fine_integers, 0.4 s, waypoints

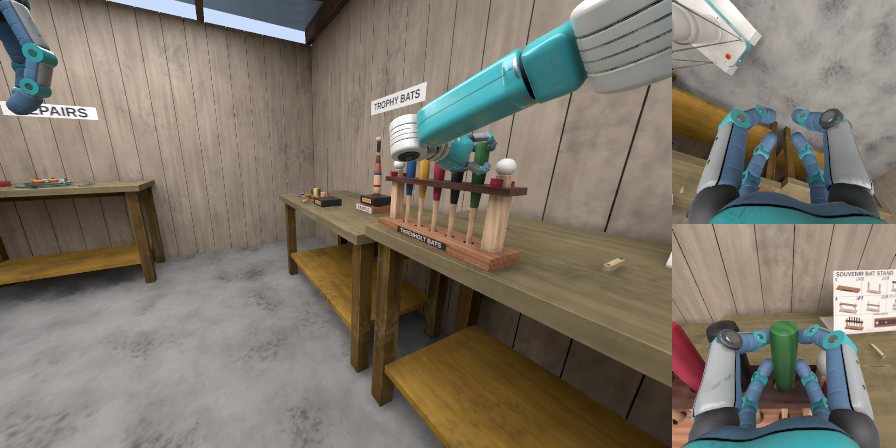R 661 -464 240, 20 -97 -15, -71 -4 -70, 39, tips 0 -26 122, 27 0 123, 0 27 123, -25 0 123. L 466 233 289, 3 -1 -100, -1 100 -1, 28, tips 0 20 123, 21 0 123, 0 -21 123, -21 0 123. Base. Head -12 15. Camera 169 -20 234, 94 -20 -26, -21 -98 0
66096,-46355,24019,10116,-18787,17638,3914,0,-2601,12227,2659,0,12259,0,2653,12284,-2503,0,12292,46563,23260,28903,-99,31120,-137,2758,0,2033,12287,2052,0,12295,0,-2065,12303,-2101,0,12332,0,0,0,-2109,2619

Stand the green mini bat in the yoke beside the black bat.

66121,-46392,23960,10129,-18787,17620,4599,0,-3036,12257,3090,0,12292,0,3052,12309,-2910,0,12328,46546,23266,28909,-100,31112,-137,2765,0,2021,12340,2020,0,12310,0,-2056,12307,-2142,0,12337,4,0,0,-2105,2619
